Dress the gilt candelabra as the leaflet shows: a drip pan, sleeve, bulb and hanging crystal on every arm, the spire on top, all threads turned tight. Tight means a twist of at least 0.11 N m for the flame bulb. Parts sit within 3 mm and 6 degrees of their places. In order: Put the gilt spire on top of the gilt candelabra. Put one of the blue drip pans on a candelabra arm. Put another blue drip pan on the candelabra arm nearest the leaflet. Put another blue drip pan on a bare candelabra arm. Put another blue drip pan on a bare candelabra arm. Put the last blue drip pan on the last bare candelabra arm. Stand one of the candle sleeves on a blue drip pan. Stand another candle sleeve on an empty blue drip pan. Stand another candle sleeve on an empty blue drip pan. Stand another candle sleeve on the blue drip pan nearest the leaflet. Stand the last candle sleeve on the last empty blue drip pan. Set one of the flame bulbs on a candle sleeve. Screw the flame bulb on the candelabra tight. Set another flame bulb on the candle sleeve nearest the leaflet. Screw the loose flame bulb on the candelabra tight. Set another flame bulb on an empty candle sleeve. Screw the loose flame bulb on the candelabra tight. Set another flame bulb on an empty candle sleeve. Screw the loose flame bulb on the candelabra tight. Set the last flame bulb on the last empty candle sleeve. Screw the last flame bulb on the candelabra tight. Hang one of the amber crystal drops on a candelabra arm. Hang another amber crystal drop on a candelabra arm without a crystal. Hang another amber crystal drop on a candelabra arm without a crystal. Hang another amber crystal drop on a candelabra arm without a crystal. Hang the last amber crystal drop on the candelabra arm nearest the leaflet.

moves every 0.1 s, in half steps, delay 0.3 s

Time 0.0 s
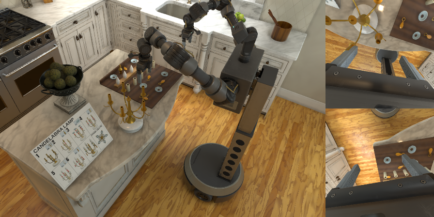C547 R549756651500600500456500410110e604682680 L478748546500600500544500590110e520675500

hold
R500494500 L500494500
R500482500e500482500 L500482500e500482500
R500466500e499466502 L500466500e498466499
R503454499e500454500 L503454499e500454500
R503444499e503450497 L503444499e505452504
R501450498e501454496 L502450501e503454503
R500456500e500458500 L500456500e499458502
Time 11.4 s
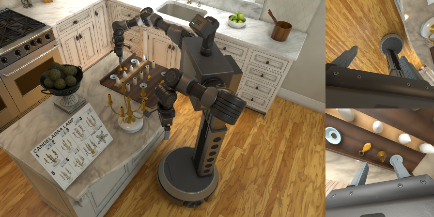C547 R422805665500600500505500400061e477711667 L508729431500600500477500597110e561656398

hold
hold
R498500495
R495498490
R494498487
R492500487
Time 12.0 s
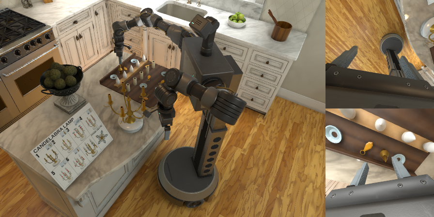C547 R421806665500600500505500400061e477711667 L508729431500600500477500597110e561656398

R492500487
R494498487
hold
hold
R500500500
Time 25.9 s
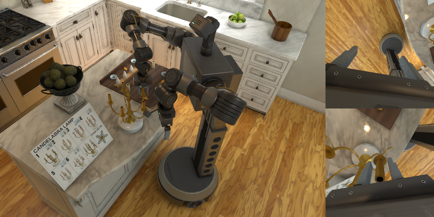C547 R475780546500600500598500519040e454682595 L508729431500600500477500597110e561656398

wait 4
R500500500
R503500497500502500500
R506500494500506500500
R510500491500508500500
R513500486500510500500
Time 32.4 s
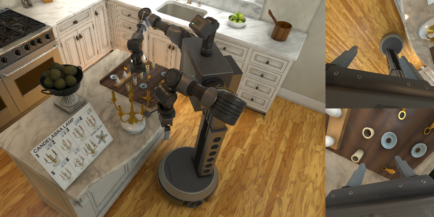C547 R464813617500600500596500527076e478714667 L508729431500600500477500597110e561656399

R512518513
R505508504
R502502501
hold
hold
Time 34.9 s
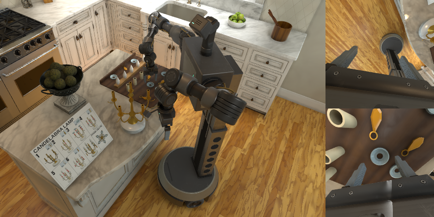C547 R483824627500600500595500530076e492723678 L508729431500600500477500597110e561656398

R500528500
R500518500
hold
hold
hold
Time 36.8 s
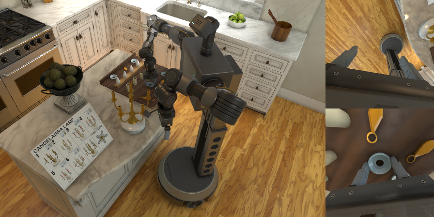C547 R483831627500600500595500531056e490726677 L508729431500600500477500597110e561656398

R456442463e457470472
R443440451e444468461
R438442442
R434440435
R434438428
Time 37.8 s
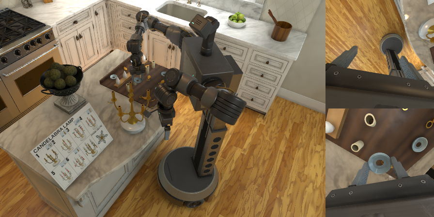C547 R457801601501600500595499531056e467709656 L508729431500600500477500597110e561655398

R457436417e470432415
R458432413e476438417
R463432413e480450417
R467434412e487444415
R470436411e495438411
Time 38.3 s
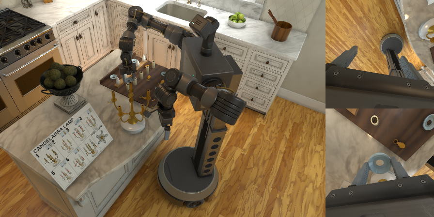C547 R444783577501600500595499531056e458692634 L508729431500600500477500597110e561655398

R470438409e497450410
R472438405e500460409
R472440405e502466408
R475448409e510462404
R475456413e518462405
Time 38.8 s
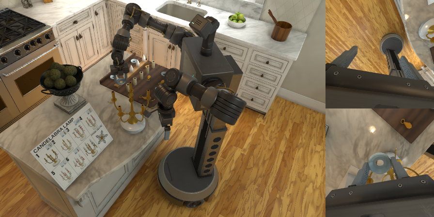C547 R436766553501600500595499531056e456678610 L508729431500600500477500597110e561655398

R479466427e518474419
R482474441
R488484462
R491492478
R494496492
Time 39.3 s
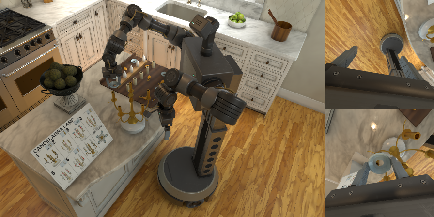C547 R431757534501600500595499531056e459671587 L508729431500600500477500597110e561655398

hold
hold
hold
R502504501
R500512500
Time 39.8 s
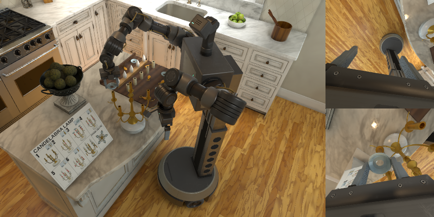C547 R429755531501600500595499531056e460671584 L508729431500600500477500597110e561656398

R500522500
R500530500
R500534500
R500534500
R502528501
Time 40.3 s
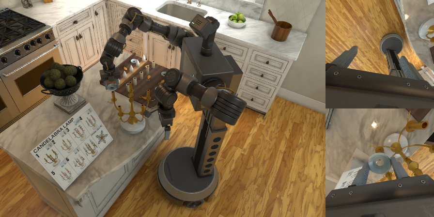C547 R429761531501600500595499531056e459674584 L508729431500600500477500597110e561656398

R500520500
R502512501
R502506501
hold
R500500500
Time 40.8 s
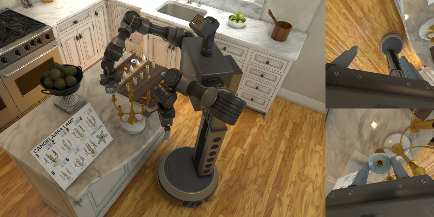C547 R430766531501600500595499531056e457678584 L508729431500600500477500597110e561656398

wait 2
R500504500
R500512500
R500526500
R500536500
R500546500
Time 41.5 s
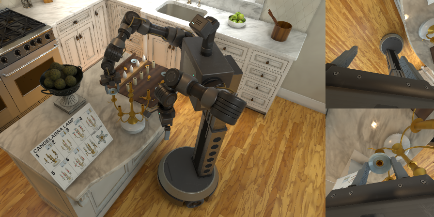C547 R430768531501600500595499531056e456679584 L508729431500600500477500597110e561656398

R499550502
R502546501e492524497
R500534500
R500520500
R499510502
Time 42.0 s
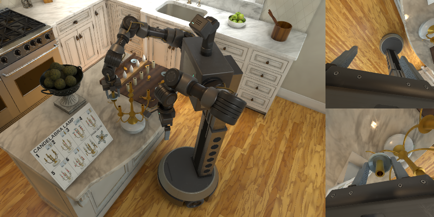C547 R430780531501600500595499531056e454686583 L508729431500600500477500597110e561656398

hold
hold
R500500500500502500518
hold
R502500501500500500500
hold
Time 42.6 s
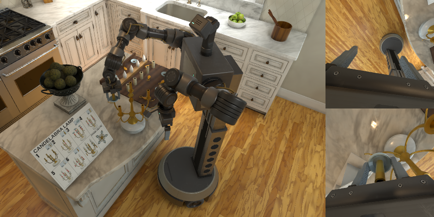C547 R430782531501600500595499531056e453688583 L508729431500600500477500597110e561656398

R500500500
hold
hold
hold
R500494500
R500486500
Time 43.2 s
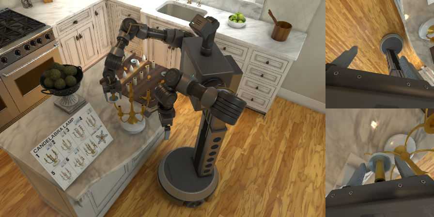C547 R430782531501600500595499530074e453688583 L508729431500600500477500597110e561656398

R502476501
R501468504
R500468517500496500500
R501474532500492500500
R500498555500492500500
R494522572500490500500
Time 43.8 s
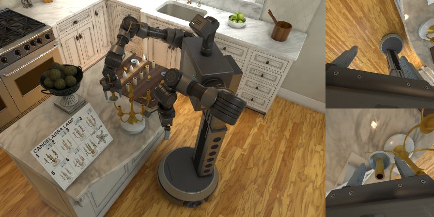C547 R430777531500600500595500531074e454684584 L508729431500600500477500597110e561656398

R488538589500490500500e492512571
R484542596500488500500e495512575
R482540602500488500500
R480538605501486498500
R478536607500486500500e500538585
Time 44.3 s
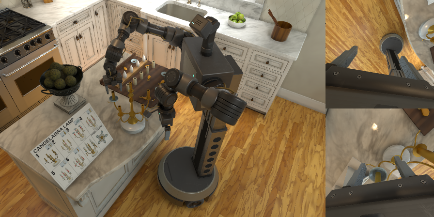C547 R428780549500600500592500539074e453684601 L508729431500600500477500597110e561656398

R475534608500488500500e505540589
R475532608500488500500e509542584
R473532609500486500503e513540579
R473532609500486500500e515536571
R473532607502488501500e519538568
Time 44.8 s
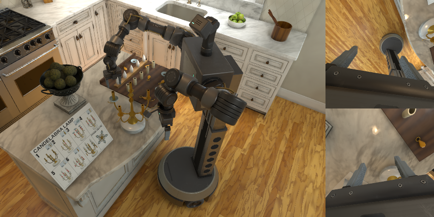C547 R422790576501600500587499550074e454693624 L508729431500600500477500597110e561656398

R473534607501488503500
R474536605500488500500
R474536605500488500500e518532545
R476540604500488500500e516538539
R477546602501486503500e514540532
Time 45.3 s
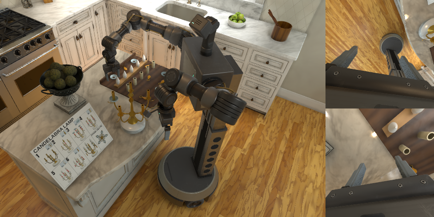C547 R414800608501600500579500561077e458703640 L508729431500600500477500597110e561656398

R477548598501486503500e509542524
R481552591500488500500
R483550579500490500500
R488546566501492503500e503544503
R491538550501492503500
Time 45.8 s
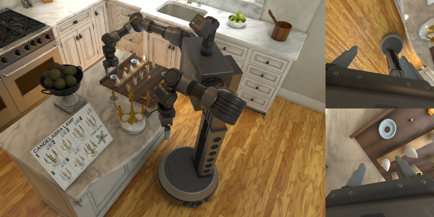C547 R409810632501600500572500569077e461714647 L508729431500600500477500597110e561655398

R497526533
R498516518
R497506508
hold
hold
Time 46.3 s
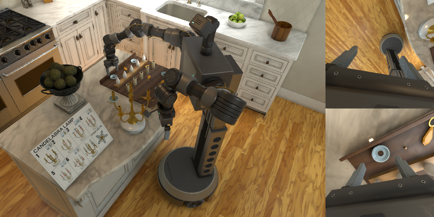C547 R406821647500600500568500574077e461722646 L508729431500600500477500597110e561655398

hold
R500500500
R500504500
R502510501
R503522499
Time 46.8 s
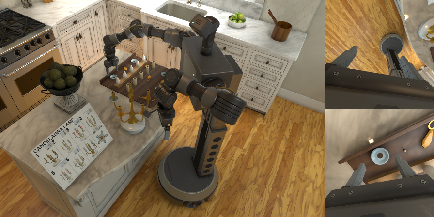C547 R406821647500600500568500574077e461722646 L508729431500600500477500597110e561655398

R501534498
R501542498500498500492
R500544500
R500538500500500500490
R500524500
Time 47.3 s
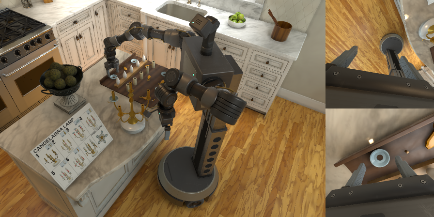C547 R406828646500600500567500574077e460727644 L508729431500600500477500597110e561655398

R502512501
hold
hold
hold
R498500499500500500480
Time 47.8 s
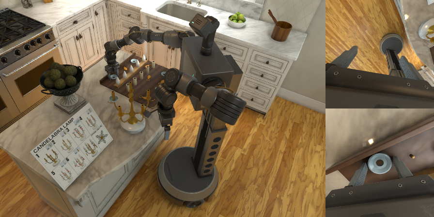C547 R407834647500600500567500574067e460732641 L508729431500600500477500597110e561655398

hold
R500500500
hold
hold
hold
hold
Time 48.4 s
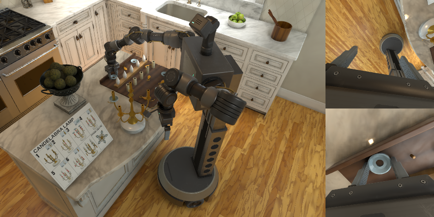C547 R406834646500600500567500574056e460732641 L508729431500600500477500597110e561655398

hold
R500492500
R500484500
R503470499
R504456495
R505438485
R511428470
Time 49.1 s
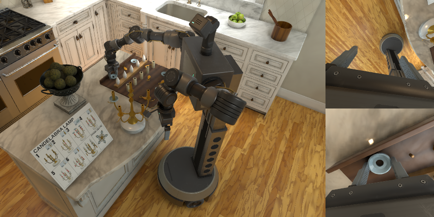C547 R406830646500600500567500574056e460729643 L508729431500600500477500597110e561655398

R515422452
R519420439
R524420426
R526424418e502448501
R526428414
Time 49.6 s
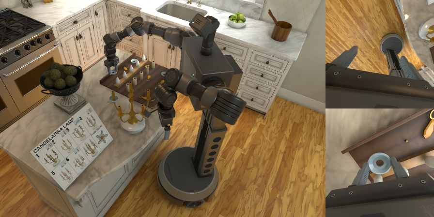C547 R410810635499600500567500574056e463716650 L508729431500600500477500597110e561655398

R527432410
R526434407e488452473
R527438404e485446463
R530440402e484442454
R530442402e485444450
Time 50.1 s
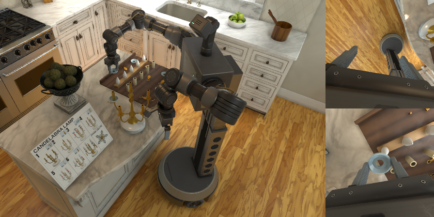C547 R416793615499600500567500574056e463703648 L508729431500600500477500597110e561655398

R528444402e485452446
R528446402e487448440
R529448400e487450434
R527450399e488460432
R527454397e491458427
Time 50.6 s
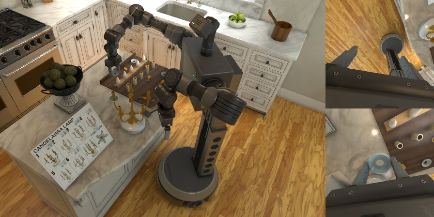C547 R423778589500600500567500574056e459689635 L508729431500600500477500597110e561656398

R527456397e496452420
R528456395e498458415
R528460395e499470417
R526464395e500478415
R524466394e509470408
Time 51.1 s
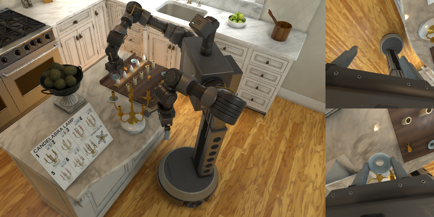C547 R431766562500600500567500574056e457677614 L508729431500600500477500597110e561655398

R524470394e516466404
R525474390e520476401
R526478388e518490400
R524482390e520498401
R520490395e523504402
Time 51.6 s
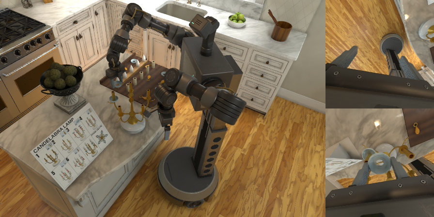C547 R438757530500600500567499574056e459670589 L508729431500600500477500597110e561655398

R520496401
R516500417
R512502434
R506504458
R504502476
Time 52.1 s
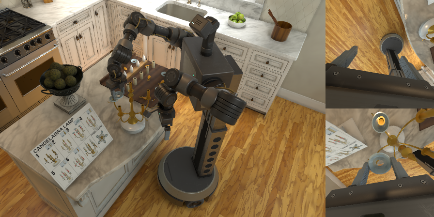C547 R443755507501600501567499574056e466671563 L508729431500600500477500597110e561655398

R501500490
hold
hold
hold
hold
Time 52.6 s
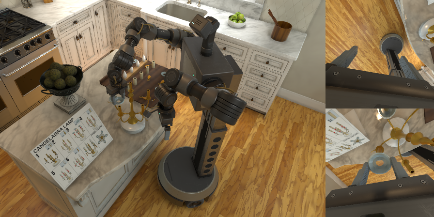C547 R444755500500600500567500574056e468673557 L508729431500600500477500597110e561655398

R500504500
R499512502
R501522503
R502530501
R500536500
R500534500
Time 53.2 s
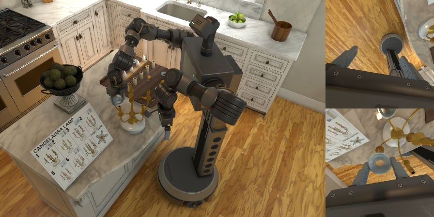C547 R444759500500600500567500574056e467675557 L508729431500600500477500597110e561656398

R500526500
R502520501
R502512501
R499506502
hold
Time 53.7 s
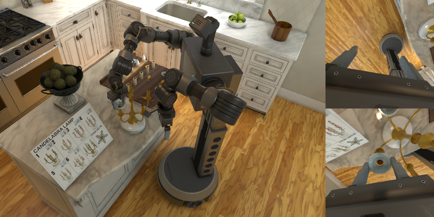C547 R444766500500600500567500574056e465680557 L508729431500600500477500597110e561656398

R500500500
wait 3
R499506502
R499512502
R500526500
R500536500
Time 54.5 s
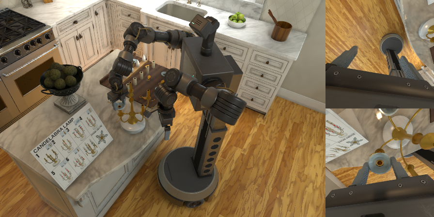C547 R444767500500600500567500574056e465680557 L508729431500600500477500597110e561656398

R500546500
R500550500
R500544500
R502534501e497516497
R501520503
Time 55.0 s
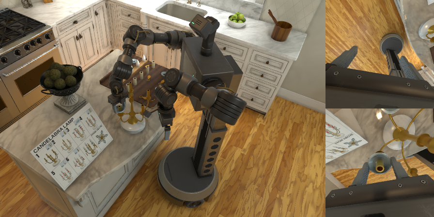C547 R444777500500600500567500574056e463687556 L508729431500600500477500597110e561656398

R502510501
R500504500
hold
hold
R500500500500500500518
